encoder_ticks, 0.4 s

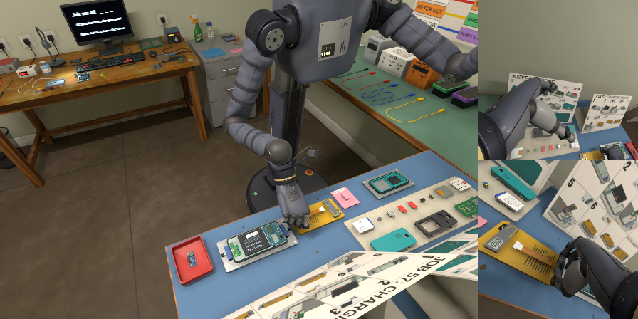R joints -6 21 7 117 18 -72 7, 465 -328 19, 4 -1 -100, 100 -7 4, 3, tips 18 33 107, 18 58 108, 6 44 64, -10 41 57, -21 41 52. L joints 56 28 -24 103 -120 76 -109, 607 80 398, 5 -83 -55, -99 -10 5, 96, tips 15 12 123, 21 -106 124, 4 -106 125, -13 -107 122, -28 -104 102. Torso joints 723. Base. Camera 792 -621 680, -68 26 -69, 41 91 -5
1979,2283,2129,3374,2250,1225,2127,3,18,33,107,18,58,108,6,44,64,-10,41,57,-21,41,52,2687,2371,1773,3223,688,2918,804,96,15,12,123,21,-106,124,4,-106,125,-13,-107,122,-28,-104,102,723,0,0,2048

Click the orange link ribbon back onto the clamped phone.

1991,2291,2134,3397,2258,1190,2134,0,18,40,103,20,50,104,6,44,63,-10,43,56,-21,41,52,2687,2371,1773,3223,688,2918,805,96,15,12,123,21,-106,124,4,-106,125,-13,-107,122,-28,-104,102,723,0,0,2048
